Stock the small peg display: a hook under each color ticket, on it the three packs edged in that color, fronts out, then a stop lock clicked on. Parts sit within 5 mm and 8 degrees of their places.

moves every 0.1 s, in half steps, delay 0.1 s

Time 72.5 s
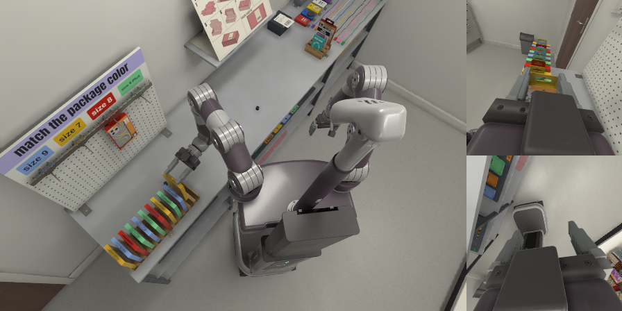C566 R614806417500600500599500512094e613683394 L443788349439519423422501562055e480708392

L429410550499504502500
L418418541501520502500
L410430528501540502500
L411452508499556502500
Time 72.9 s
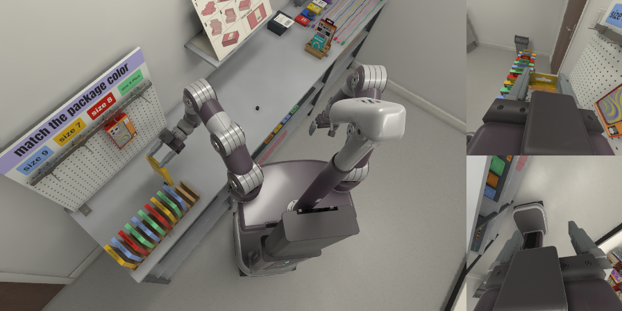C566 R614806417500600500599500512094e613683394 L426770360435520427426501567055e480693383

L417472493499568502500
L423482490501574502500
L428488488500574500500
L433490489500574500500
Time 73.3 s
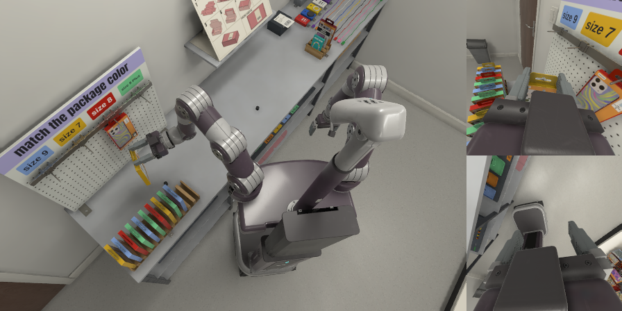C566 R614806417500600500599500512094e613683394 L407762360408519464464500593055e476685368

L435488491500574500500
L439488490500574500500
L441488489500574500500
L441486489500572500500
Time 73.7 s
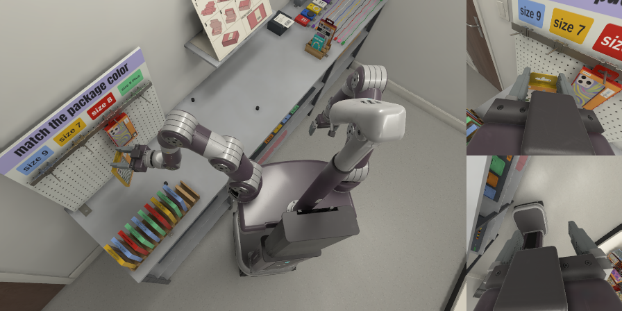C566 R614806417500600500599500512094e613683395 L392760358403518517517500598055e467683344

L443488489498568501500
L452494499498546501500
L462498512498522499500
L476498517500510500500
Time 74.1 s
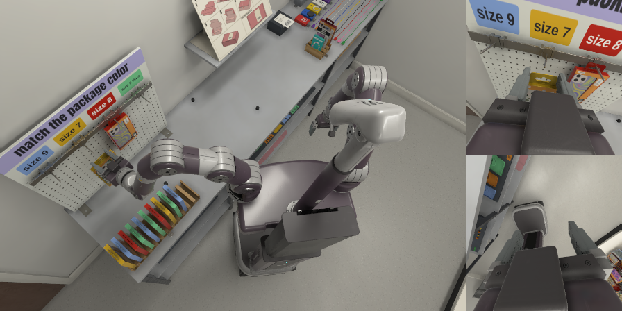C566 R614806417500600500599500512094e613683395 L380758357421518558559499581055e460687327

L489498511
L499498502500500500500
hold
hold
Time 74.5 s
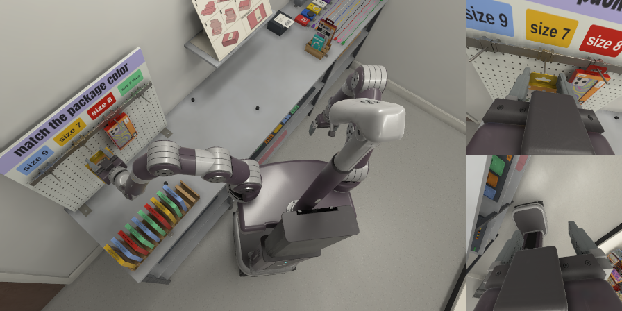C566 R614806417500600500599500512094e613683395 L376758359423519562563499578055e458689327

L502498499
hold
hold
hold
hold
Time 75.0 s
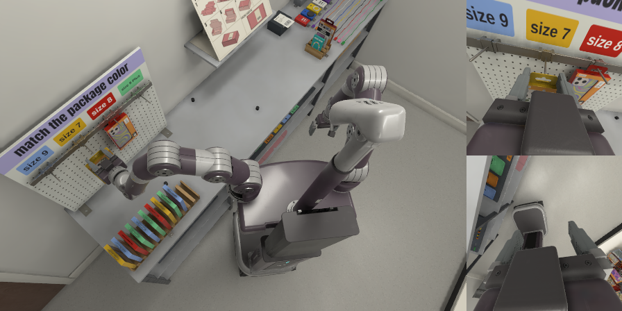C566 R614806417500600500599500512094e613683394 L376758359423519561562499578055e458689327

hold
hold
L504496499
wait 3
L492496508
L482496517500498500500
L472496526
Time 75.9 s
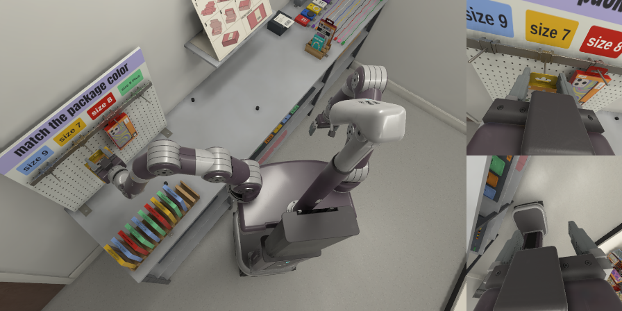C566 R614806417500600500599500512094e613683394 L374758361423519561562499578055e458689328

L467496530
L461496533
L461496533
L472500526
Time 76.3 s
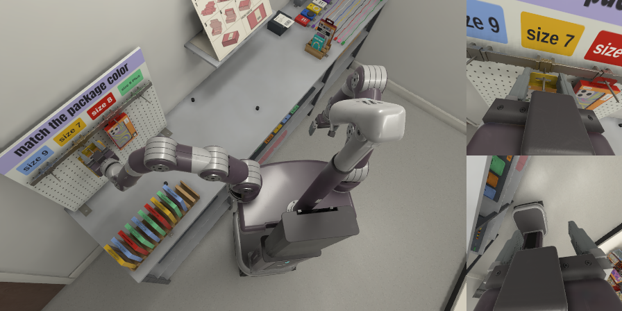C566 R614806417500600500599500512094e613683394 L366758368423519561562499578055e455692332

L483502515
L493502506
L500498500500500500500
hold
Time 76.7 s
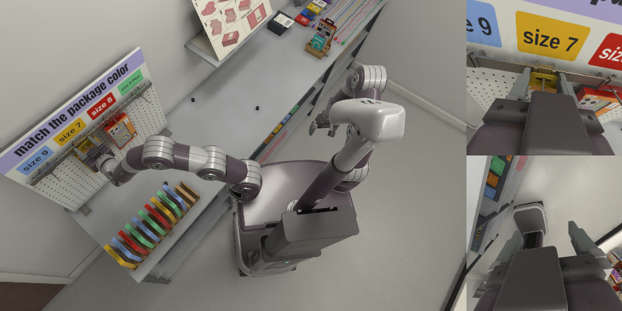C566 R614806417500600500599500512094e613683395 L362759371423519561562499579055e453695334

hold
L503498497500500500519
hold
hold
hold
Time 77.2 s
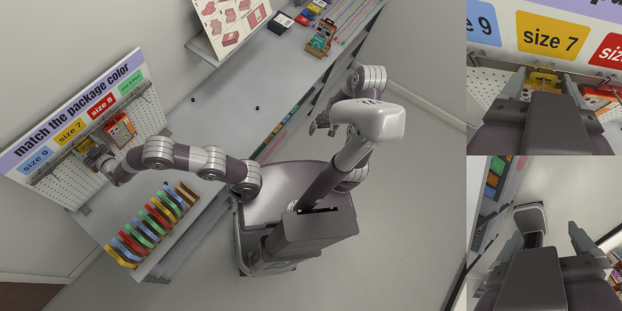C566 R614806417500600500599500512094e613683395 L362759371423519561562499578074e453695334

L505496496
L521494484
L539492469
L566490451500496500500
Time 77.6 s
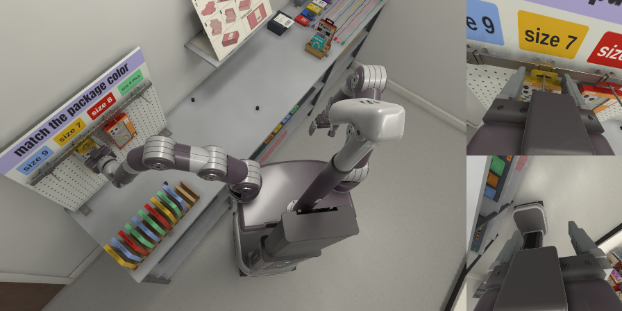C566 R613806417500600500599500512094e613683395 L365759368423519561562499579074e454694333

L584496442502488499500
L591522461507466496500
L589552486511444493500e513492555
Re499498504 L590572496506432490500e500512591
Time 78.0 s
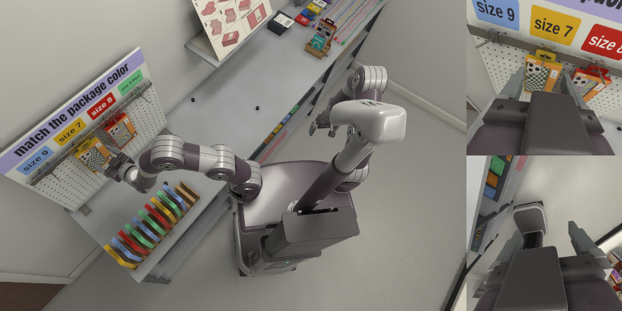C566 R614806416500600500599500511094e613683395 L383761359413519546546495588074e461687331

L594580495499428488500
L604582493495428489500
L613574488492428492500
L619564486491430496500
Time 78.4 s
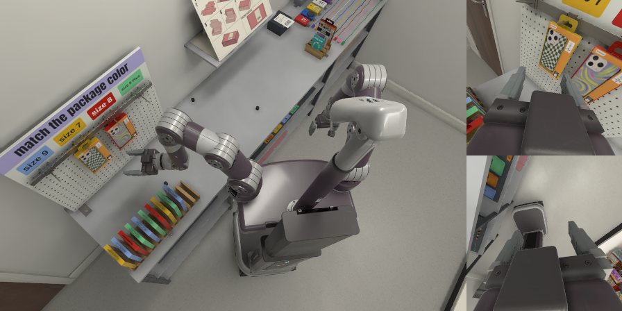C566 R613806417500600500599500512094e613683395 L404778359404526497495494600074e462692355

L624558485490432503500
L627558480491436505500
L624560475491438505500
L613568465493440504500
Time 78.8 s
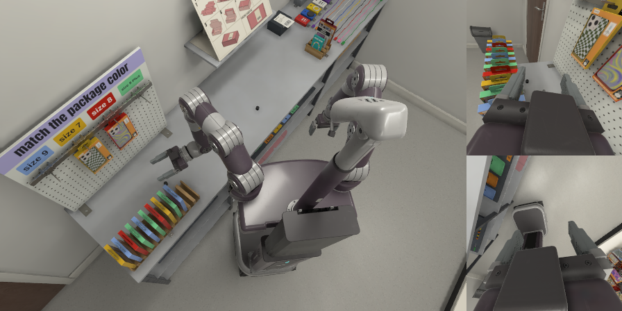C566 R614806417500600500599500512094e613683395 L430791355416523451449501586074e474707385

L598574457495446504500
L560564453497462503500
L521548455499478502500
L501530466501488502500
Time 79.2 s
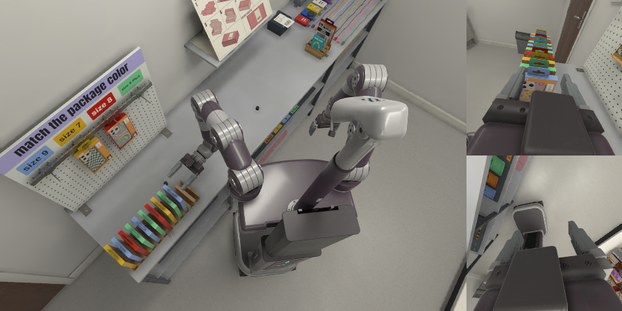C566 R614806417500600500599500512094e613683395 L446805347436518425424501565074e481725397

L495514483502496499500
L498504494
hold
hold
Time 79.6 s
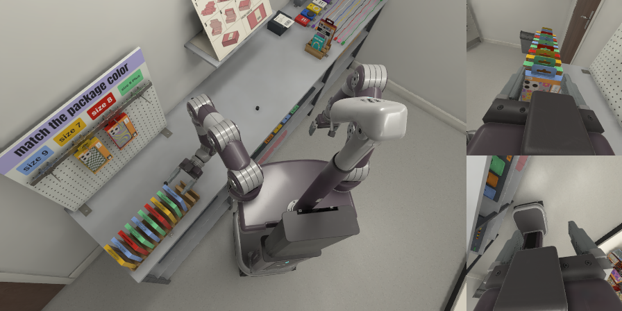C566 R614806417500600500599500512094e613683395 L446808343439518423422501563074e477729395

hold
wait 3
L499500498
hold
hold
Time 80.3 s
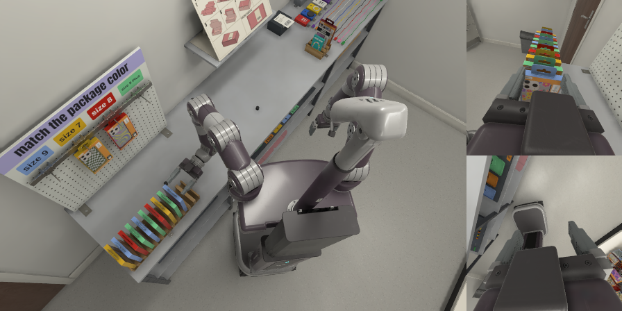C566 R614806417500600500599500512094e613683395 L446809343439518423422501563074e477729395

hold
Re499500498 L489498484e480500495
L480498472502500499500
L481500474
L487498483
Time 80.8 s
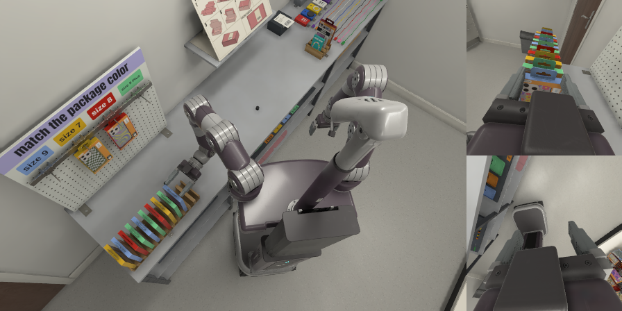C566 R614806417500600500599500512094e613683395 L443808341439519423422501562074e473729394

L495498491
L501498496
hold
L501498498500500500479
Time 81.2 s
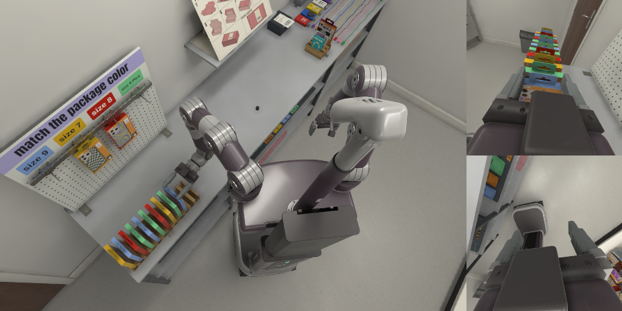C566 R614806417500600500599500512094e613683395 L442809338439519423422501562074e471729392

hold
hold
hold
hold
hold
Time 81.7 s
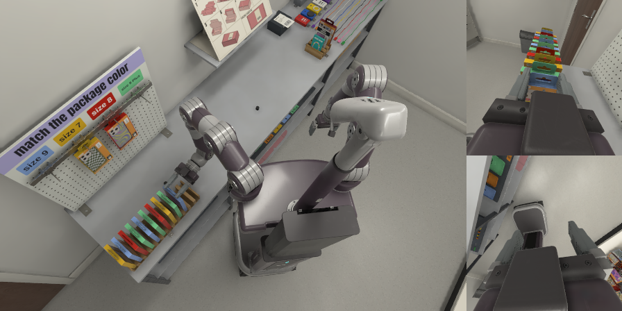C566 R614806417500600500599500512094e613683395 L442809338439519423422501562055e471729392

L502476499500500500497
L500450500
L491424506
L479404516
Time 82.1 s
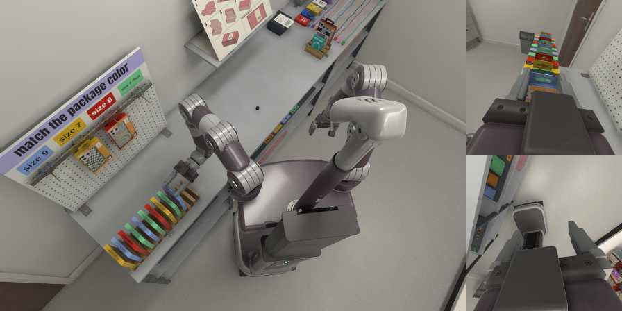C566 R614806417500600500599500512094e613683395 L441801339439519423422501563055e472724391

L460400529
L445404542
L435408551
L427410551499504502500
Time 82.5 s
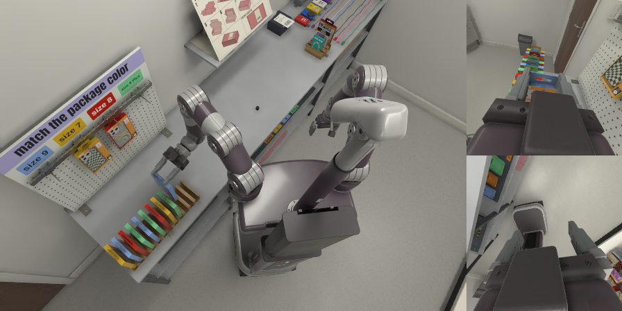C566 R614806417500600500599500512094e613683395 L431781347439520423422501562055e474703385

L411420532501520502500
L396432507501538502500
L390454478499556502500
L391474459499568502500
